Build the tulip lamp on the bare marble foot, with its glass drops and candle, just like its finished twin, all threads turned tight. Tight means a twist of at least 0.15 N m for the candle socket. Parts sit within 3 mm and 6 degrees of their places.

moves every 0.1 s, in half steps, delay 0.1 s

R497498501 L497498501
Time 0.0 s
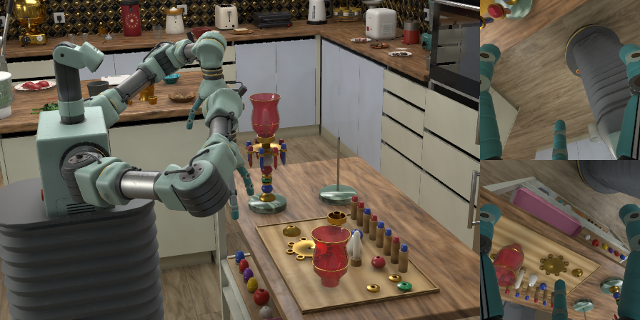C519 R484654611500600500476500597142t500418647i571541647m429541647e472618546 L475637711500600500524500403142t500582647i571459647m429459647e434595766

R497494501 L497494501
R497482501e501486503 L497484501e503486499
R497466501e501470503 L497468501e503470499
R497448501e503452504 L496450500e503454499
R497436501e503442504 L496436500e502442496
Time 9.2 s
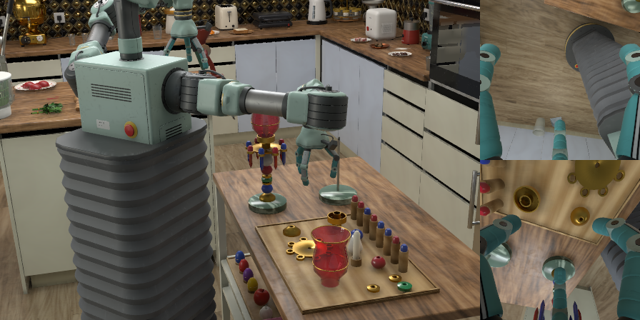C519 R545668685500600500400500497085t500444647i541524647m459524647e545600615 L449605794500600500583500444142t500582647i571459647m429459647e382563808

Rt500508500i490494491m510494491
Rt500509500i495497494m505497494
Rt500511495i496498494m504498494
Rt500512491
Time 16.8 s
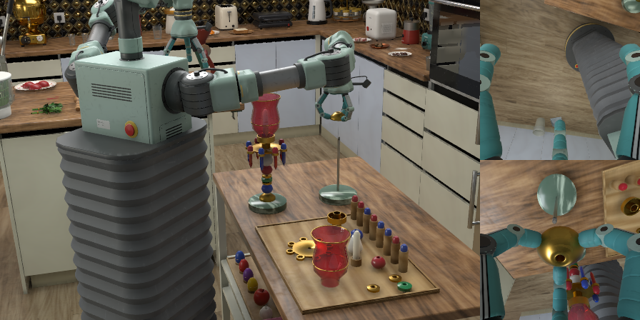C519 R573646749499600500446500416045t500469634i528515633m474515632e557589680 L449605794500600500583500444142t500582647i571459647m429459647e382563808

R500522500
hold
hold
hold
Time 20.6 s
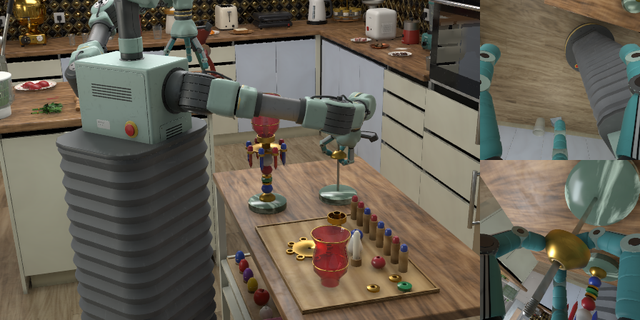C519 R572682752476584548444528422034t500474632i521511632m478512633e556619661 L449605794500600500583500444142t500582647i571459647m429459647e382563808

R497588496i501501500
R496592498t500501500m499500500
R496586498t500501500
R496568498t500499500m500501500
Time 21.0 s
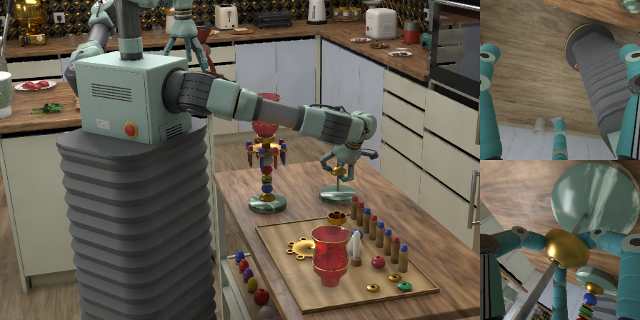C519 R573696752475584549444528423035t500474632i522512632m478512632e555625663 L449605794500600500583500444142t500582647i571459647m429459647e382563808

R496546498
R496524498
Rt500501500i499500500m501499500
hold
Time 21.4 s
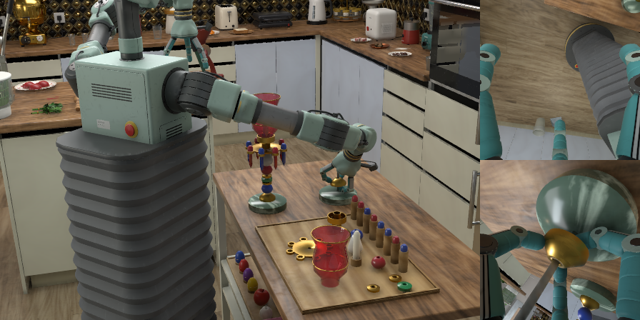C519 R573704752475584549444529422036t500473632i522512632m478513632e553630665 L449605794500600500583500444142t500582647i571459647m429459647e382563808

hold
R496498500m501500500
R496498498i500500499m500501500
R497498496t500499500i501500500m499501500
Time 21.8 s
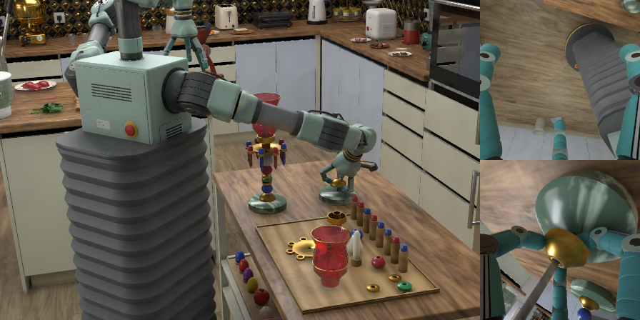C519 R573704752475584549444529423035t500473632i522513633m478512633e553631665 L449605794500600500583500444142t500582647i571459647m429459647e382563808

R502496492t500497500i502501500m498501500
R503494490t500496500i503502500m497502500
R504492487t500495500i504503500m496502500
R503488484t500496501i506503501m495503501
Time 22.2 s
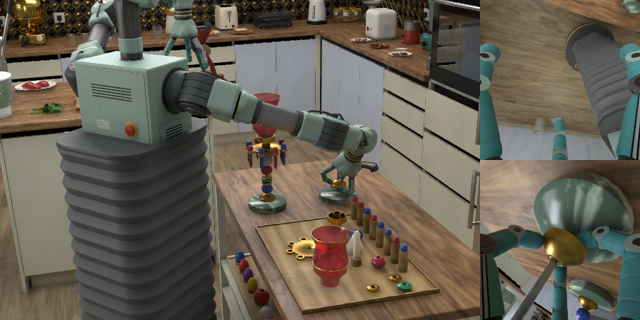C519 R573704751475584549444528423043t500469632i525514633m475514633e553630665 L449605794500600500583500444142t500582647i571459647m429459647e382563808

R508482479i505503501
R514466467
R522452451i501501501
R524442432495498496500i499500500
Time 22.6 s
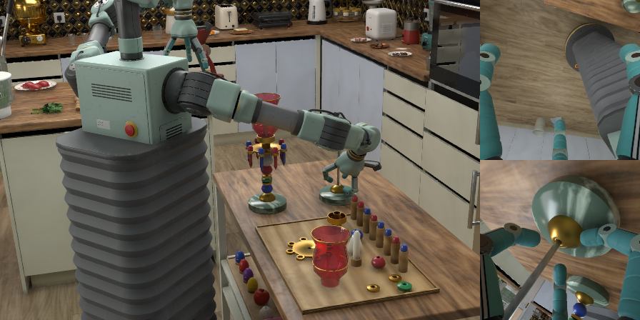C519 R575701747475584549444529423051t500467633i530517634m472516634e554629662 L449605794500600500583500444142t500582647i571459647m429459647e382563808

R518440417489496490500
R510440401485494486500
R501442387481494484500
R496448376479492483500
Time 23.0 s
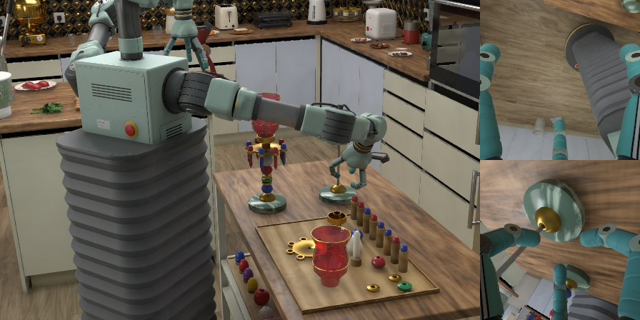C519 R579692733479588543447527420050t500467633i529517634m472516634e555621651 L449605794500600500583500444142t500582647i571459647m429459647e382563808

R489456370477492482500
R489464368476492482500
R486470369477492482500
R484478368477492482500
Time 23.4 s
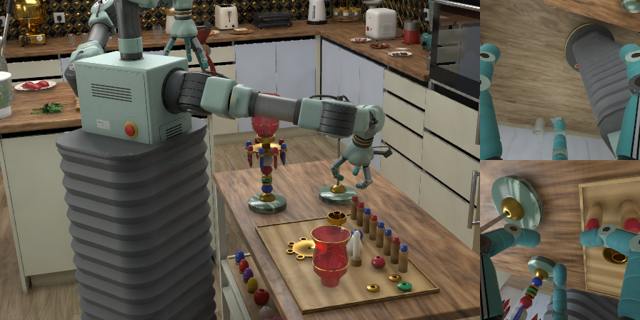C519 R578685710487594531453522414050t500467633i529517634m472516634e553611634 L449605794500600500583500444142t500582647i571459647m429459647e382563808

R484486368477492482500
R482500367475492483500
R483514370477492484500
R483538383476492486500
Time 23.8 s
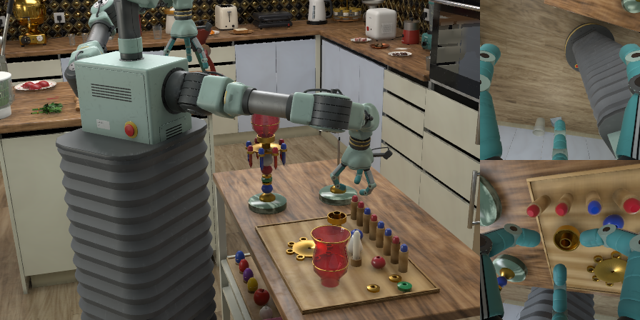C519 R576684688496598517459514410050t500467633i529517634m472516634e547603620 L449605794500600500583500444142t500582647i571459647m429459647e382563808

R486558400478492485500
R488578429479492488500
R491586454481492489500
R493578477486496491500
